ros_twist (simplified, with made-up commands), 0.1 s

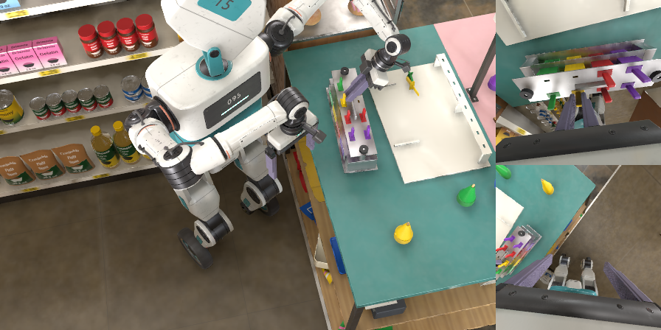R 373 14 367, 0 0 -100, 0 -100 0, 128. L 221 418 144, -27 -41 -87, 83 -55 0, 15. Base. Camera 964 -540 1728, -42 29 -86, 64 76 -6

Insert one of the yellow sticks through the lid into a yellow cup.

right_twist: {linear: {x: 0.000, y: 0.000, z: 0.000}, angular: {x: 0.00, y: 0.00, z: 0.00}}
right_gripper: {position: 0.128}
left_twist: {linear: {x: 0.003, y: 0.003, z: -0.004}, angular: {x: 0.05, y: 0.03, z: 0.00}}
left_gripper: {position: 0.030}
cmd_vel: {linear: {x: 0.000, y: 0.000}, angular: {z: 0.00}}
